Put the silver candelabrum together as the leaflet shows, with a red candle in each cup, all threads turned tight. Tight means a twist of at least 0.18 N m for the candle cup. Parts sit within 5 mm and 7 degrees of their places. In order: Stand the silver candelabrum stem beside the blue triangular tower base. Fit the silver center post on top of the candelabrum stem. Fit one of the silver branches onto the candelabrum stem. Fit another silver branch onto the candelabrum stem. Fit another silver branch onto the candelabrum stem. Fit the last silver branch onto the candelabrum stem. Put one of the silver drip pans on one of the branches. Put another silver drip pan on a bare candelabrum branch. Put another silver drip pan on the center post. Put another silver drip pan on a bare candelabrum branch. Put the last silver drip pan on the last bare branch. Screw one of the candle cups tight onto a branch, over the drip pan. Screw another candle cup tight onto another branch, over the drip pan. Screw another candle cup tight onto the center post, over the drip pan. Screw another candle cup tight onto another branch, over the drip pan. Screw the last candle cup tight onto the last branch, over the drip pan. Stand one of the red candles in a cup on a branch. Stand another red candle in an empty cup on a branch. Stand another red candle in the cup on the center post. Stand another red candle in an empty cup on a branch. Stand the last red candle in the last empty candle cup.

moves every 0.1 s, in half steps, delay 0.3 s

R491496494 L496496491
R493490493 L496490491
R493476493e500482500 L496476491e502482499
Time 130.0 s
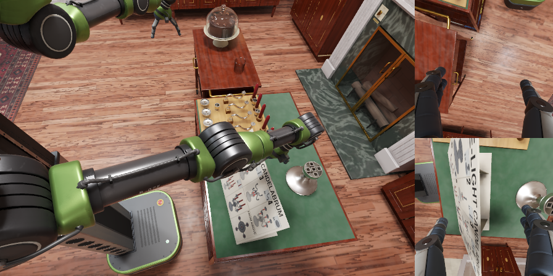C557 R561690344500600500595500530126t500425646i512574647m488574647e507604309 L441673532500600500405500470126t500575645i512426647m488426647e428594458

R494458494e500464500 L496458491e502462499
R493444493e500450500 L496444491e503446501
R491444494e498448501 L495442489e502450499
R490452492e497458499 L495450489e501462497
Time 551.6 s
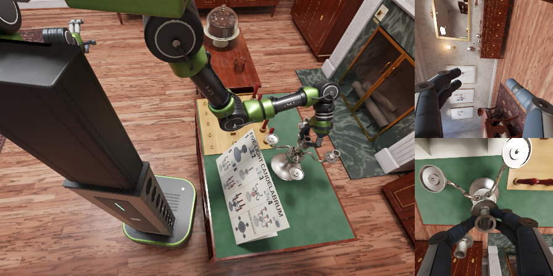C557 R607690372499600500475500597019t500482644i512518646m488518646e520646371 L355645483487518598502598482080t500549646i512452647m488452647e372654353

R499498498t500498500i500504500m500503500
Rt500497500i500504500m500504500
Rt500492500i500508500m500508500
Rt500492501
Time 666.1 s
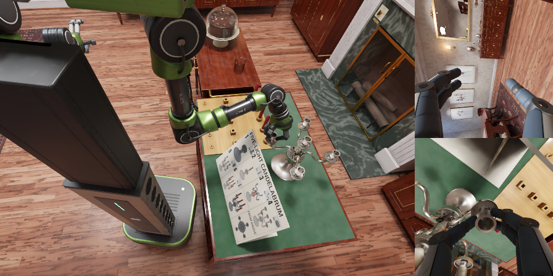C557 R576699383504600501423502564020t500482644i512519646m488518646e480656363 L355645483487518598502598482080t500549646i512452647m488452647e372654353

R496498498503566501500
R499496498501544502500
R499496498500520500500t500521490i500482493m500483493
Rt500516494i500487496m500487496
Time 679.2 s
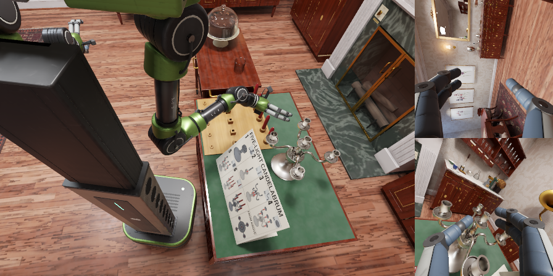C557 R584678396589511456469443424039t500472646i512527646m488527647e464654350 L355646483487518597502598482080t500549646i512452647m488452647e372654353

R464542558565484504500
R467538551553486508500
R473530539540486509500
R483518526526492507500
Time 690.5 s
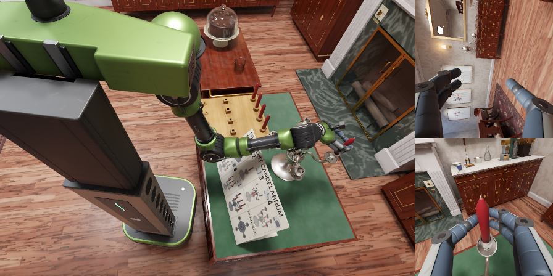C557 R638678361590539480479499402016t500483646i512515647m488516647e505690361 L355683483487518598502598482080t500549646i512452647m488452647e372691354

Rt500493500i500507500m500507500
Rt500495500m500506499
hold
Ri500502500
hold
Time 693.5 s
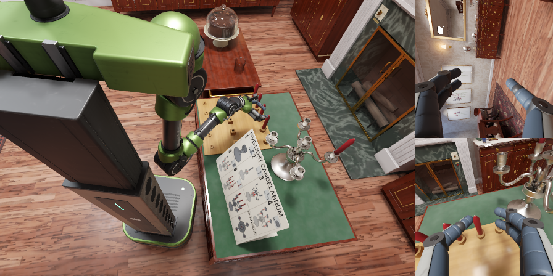C557 R570713426587549495494500400038t500472646i512527647m488527646e464691346 L355683483487518597502598482080t500549646i512452647m488452647e372691354

R520526501
hold
hold
hold
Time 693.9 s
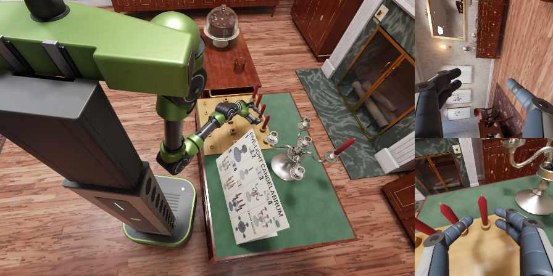C557 R571725430587550497496500400038t500472646i512527647m488527646e466692348 L355683483487518597502598482080t500549646i512452647m488452647e372691354

hold
hold
hold
R502500499
hold
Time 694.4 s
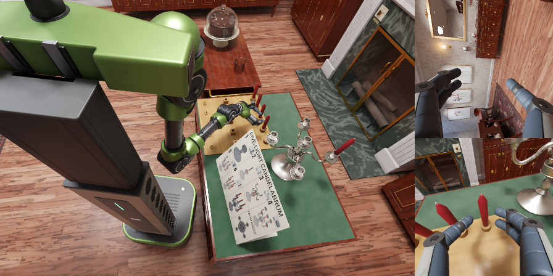C557 R572726430587550497497500400038t500472646i512527647m488527646e466692349 L355683483487518598502598482080t500549646i512452647m488452647e372691354

R502500499
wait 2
R512504499
R523510499498500501500
R537516497
R541520497
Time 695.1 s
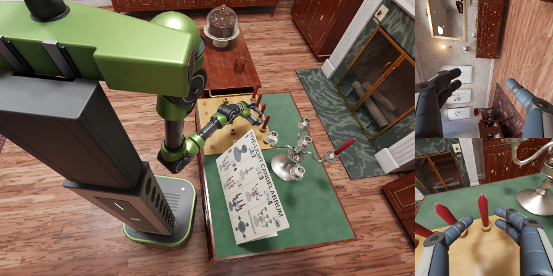C557 R572726430587550497497500400038t500472646i512527647m488527646e467692349 L355683483487518598502598482080t500549646i512452647m488452647e372691354

R537520497
R529516497t500505500i500495500m500496500
R519510497m500495500
R511504498t500506500i500495500
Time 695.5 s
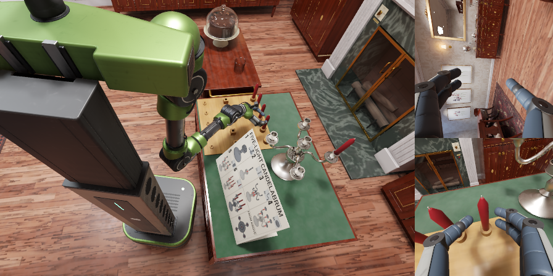C557 R578729430586550497497499400038t500472646i512527647m488527646e469693353 L355683483487518598502598482080t500549646i512452647m488452647e372691354

R504502499t500506500i500495500m500495500
R502500499t500506500i500495500m500495500
Rt500506500i500495500
Rt500506500i500495500m500495500
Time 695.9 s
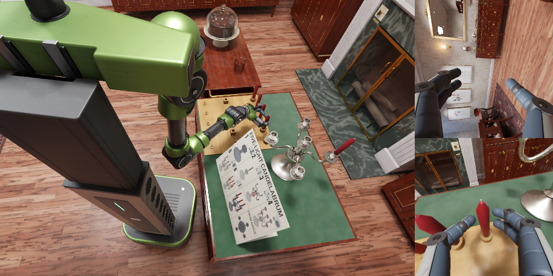C557 R581731430586550497497499400028t500478646i512522647m488523646e470693355 L355683483487518597502598482080t500549646i512452647m488452647e372691354

Rt500506500i500495500m500495500
Rt500501500i500494500m500500501
Rt500507497i500495498m500496498
Rt500513494i500491496m500491496
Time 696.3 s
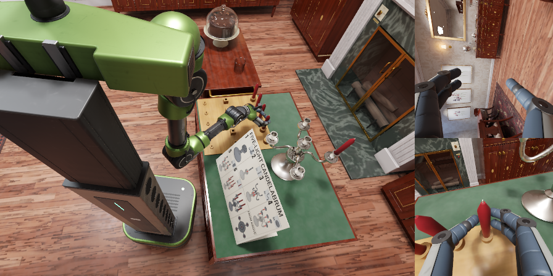C557 R582731430586550497497499400016t500484646i512517647m488518647e470693355 L355683483487518597502598482080t500549646i512452647m488452647e372691354

Rt500518491i500487494m500487495
hold
Rt500516493m500487495
Rm500486495
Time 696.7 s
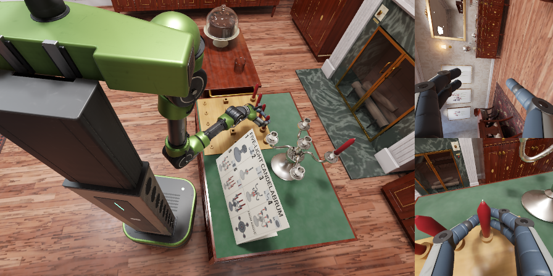C557 R582731430586550497497499400013t500486645i512515647m488517646e470693355 L355683483487518597502598482080t500549646i512452647m488452647e372691354

R499488498
R499470498
R499442498
R501414497
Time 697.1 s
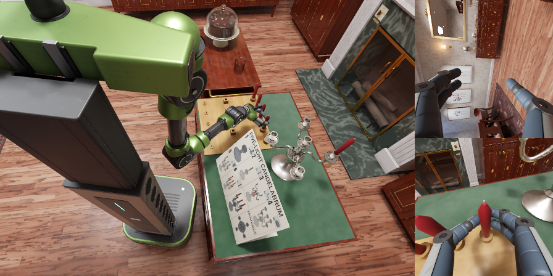C557 R582731430586550497497499400013t500487645i512515647m488517646e470693355 L355683483487518597502598482080t500549646i512452647m488452647e372691354

R510392493
R521376484
R536370474499500498500t500512495i500491497m500487496
R549370465497500499500t500510496i500493497m500489496
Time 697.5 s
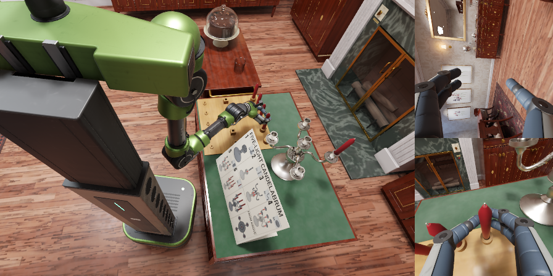C557 R582721430586550497497499400011t500487644i512514646m488517646e470693355 L355683483487518598502598482080t500549646i512452647m488452647e372691354

R559374458496502498500
R566380451
R571384448496500498500
R574388446
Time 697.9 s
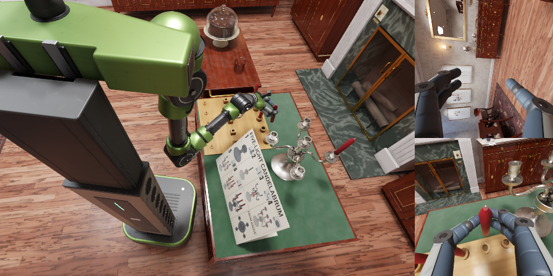C557 R588700426587550497497499400012t500487645i512514646m488517646e474693359 L355683483487518598502598482080t500549646i512452647m488452647e372691354

R576392445497500499500
R578398443497500499500
R574408446
R568422450496502498500
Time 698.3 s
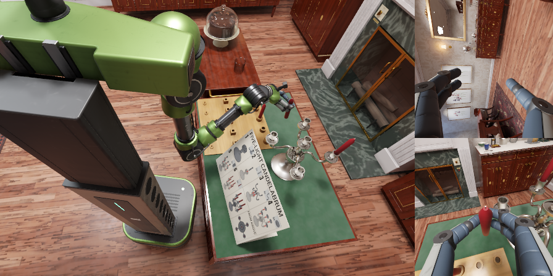C557 R600682418587549496497497400012t500487645i512514646m488517646e486693366 L355683483487518598502598482080t500549646i512452647m488452647e372691354

R554450459
R535482469
R518504481
hold
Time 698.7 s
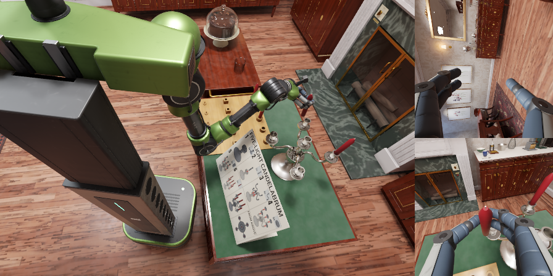C557 R612667409587549495496495400012t500487645i512514646m488517646e500691370 L355683483487518598502598482080t500549646i512452647m488452647e372691354

hold
R499500498
hold
hold
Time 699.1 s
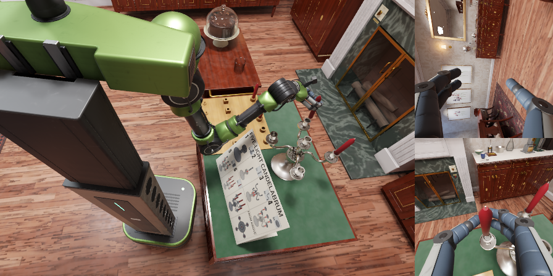C557 R616667406587549494496495400012t500487645i512514646m488517646e501691370 L355683483487518598502598482080t500549646i512452647m488452647e372691354

R506502498498500516500
R511504498496500529500
R515506497494500535500
R512508497495500532500i500492497m500488495
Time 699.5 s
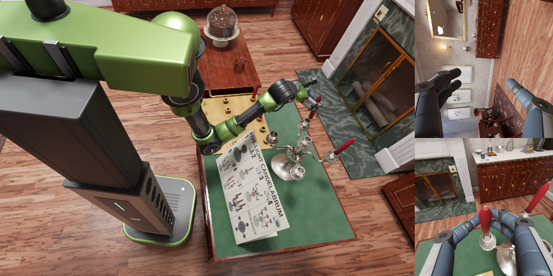C557 R616668406586550494496494400012t500487645i512514646m488517646e502690370 L355683483487518598502598482080t500549646i512452647m488452647e372691354

R507506496497500521500t500512496i500491497m500486495
R502506496t500509497i500493498m500488496
R498506497
R498510497t500510496
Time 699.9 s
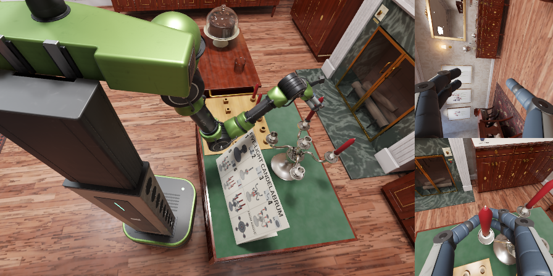C557 R618670406576564492497491400012t500487645i512514646m488517646e512687373 L355683483487518598502598482080t500549646i512452647m488452647e372691354

R496510498
R498510497
hold
R498506497t500511495i500492496m500487495
